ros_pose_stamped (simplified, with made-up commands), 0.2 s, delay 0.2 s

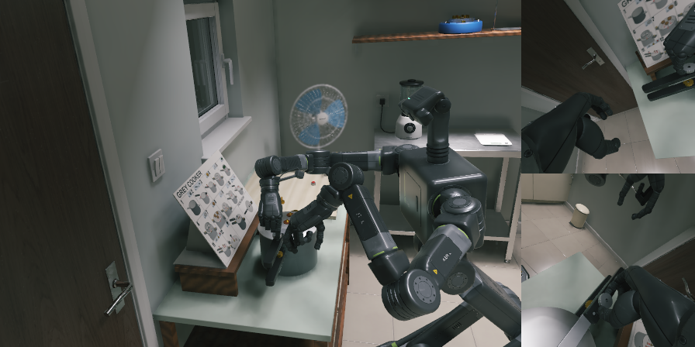R 530 23 206, 0 0 -100, 2 100 0, 13, tips 15 27 124, 15 65 125, 7 45 62, -10 42 56, -22 42 51. L 460 261 304, -1 0 -100, -100 -2 1, 44, tips 15 -17 124, 24 -76 125, 6 -77 126, -10 -41 66, -21 -39 60. Base. Camera 545 1216 911, 2 -93 -38, -100 1 -7
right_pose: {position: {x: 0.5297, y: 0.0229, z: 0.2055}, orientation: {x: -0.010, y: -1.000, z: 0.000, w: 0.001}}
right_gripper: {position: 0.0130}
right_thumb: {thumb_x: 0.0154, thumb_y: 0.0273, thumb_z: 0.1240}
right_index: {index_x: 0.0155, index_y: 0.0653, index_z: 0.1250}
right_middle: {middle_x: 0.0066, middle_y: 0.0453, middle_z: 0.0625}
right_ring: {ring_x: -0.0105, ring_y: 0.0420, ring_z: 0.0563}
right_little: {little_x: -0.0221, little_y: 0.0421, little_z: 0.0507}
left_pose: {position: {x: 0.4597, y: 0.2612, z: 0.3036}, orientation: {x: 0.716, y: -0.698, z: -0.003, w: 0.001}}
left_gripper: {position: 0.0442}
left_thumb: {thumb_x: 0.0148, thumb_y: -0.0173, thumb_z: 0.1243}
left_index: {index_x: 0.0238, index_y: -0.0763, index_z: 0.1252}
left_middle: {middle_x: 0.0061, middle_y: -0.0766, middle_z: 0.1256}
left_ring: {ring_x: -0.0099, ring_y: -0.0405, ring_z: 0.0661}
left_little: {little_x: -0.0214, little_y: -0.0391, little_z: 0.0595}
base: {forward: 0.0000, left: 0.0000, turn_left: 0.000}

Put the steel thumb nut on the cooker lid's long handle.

right_pose: {position: {x: 0.5299, y: 0.0229, z: 0.2026}, orientation: {x: -0.011, y: -1.000, z: -0.001, w: 0.000}}
right_gripper: {position: 0.0000}
right_thumb: {thumb_x: 0.0162, thumb_y: 0.0405, thumb_z: 0.1208}
right_index: {index_x: 0.0173, index_y: 0.0519, index_z: 0.1212}
right_middle: {middle_x: 0.0066, middle_y: 0.0453, middle_z: 0.0624}
right_ring: {ring_x: -0.0102, ring_y: 0.0418, ring_z: 0.0566}
right_little: {little_x: -0.0217, little_y: 0.0421, little_z: 0.0505}
left_pose: {position: {x: 0.4594, y: 0.2612, z: 0.3037}, orientation: {x: 0.716, y: -0.698, z: -0.004, w: 0.000}}
left_gripper: {position: 0.0439}
left_thumb: {thumb_x: 0.0149, thumb_y: -0.0176, thumb_z: 0.1243}
left_index: {index_x: 0.0238, index_y: -0.0759, index_z: 0.1251}
left_middle: {middle_x: 0.0061, middle_y: -0.0760, middle_z: 0.1256}
left_ring: {ring_x: -0.0099, ring_y: -0.0405, ring_z: 0.0664}
left_little: {little_x: -0.0215, little_y: -0.0391, little_z: 0.0599}
base: {forward: 0.0000, left: 0.0001, turn_left: 0.000}
